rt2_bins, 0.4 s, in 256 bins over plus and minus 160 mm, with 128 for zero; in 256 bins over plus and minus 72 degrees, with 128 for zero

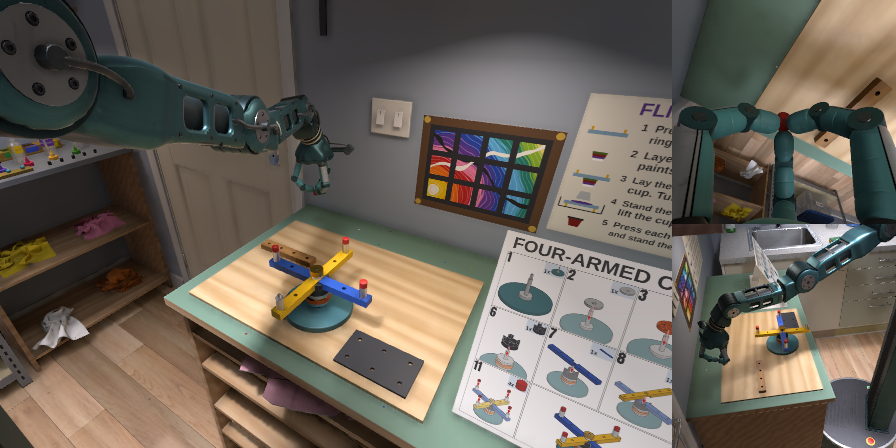R 597 392 134, 0 0 -100, -91 -41 0, 9, tips 0 -13 137, 11 6 137, -11 6 137. Base. Camera 115 -361 547, 51 70 -50, 80 -59 -1

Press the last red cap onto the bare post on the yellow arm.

0 128 128 158 128 128 128 255 128 128 128 128 127 128 129 128 128 128 128 128
